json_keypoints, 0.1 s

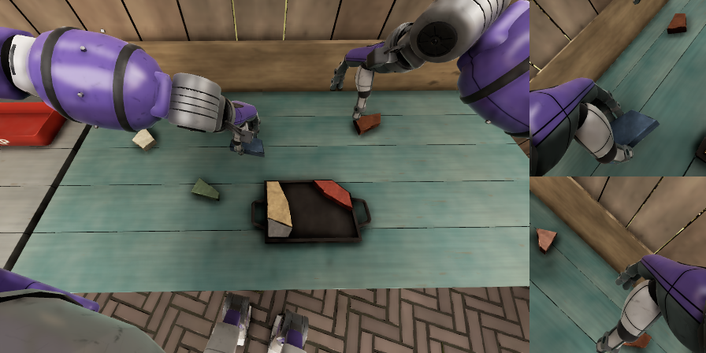R 565 -60 171, 2 1 -100, 88 48 2, 86, tips 15 -4 124, 23 97 126, 7 97 125, -10 40 66. L 462 149 78, 2 0 -100, -99 14 -2, 44, tips 15 -16 124, 24 -74 125, 6 -75 125, -10 -43 56. Base. Head 15 60. Camera 151 18 476, 48 13 -86, 26 -97 0
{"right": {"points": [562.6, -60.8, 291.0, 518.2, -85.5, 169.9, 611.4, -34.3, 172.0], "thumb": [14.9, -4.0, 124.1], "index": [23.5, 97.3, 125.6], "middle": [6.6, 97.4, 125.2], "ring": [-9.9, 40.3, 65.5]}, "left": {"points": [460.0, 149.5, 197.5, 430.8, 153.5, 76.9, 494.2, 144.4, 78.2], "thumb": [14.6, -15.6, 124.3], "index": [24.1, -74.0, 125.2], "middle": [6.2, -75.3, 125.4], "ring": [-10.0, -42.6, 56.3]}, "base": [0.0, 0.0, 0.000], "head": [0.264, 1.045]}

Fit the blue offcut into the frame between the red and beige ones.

{"right": {"points": [562.7, -61.3, 290.3, 517.9, -86.0, 169.3, 611.7, -34.5, 171.4], "index": [23.5, 97.4, 125.5], "middle": [6.6, 97.6, 125.2], "ring": [-9.9, 40.7, 64.8]}, "left": {"points": [435.0, 94.2, 197.3, 412.8, 93.5, 76.8, 461.9, 94.6, 77.8], "thumb": [15.8, -27.7, 122.8], "index": [22.7, -68.5, 124.2], "middle": [5.9, -68.9, 123.3], "ring": [-9.9, -41.8, 56.8]}, "base": [-0.2, 0.2, 0.000], "head": [0.263, 1.042]}
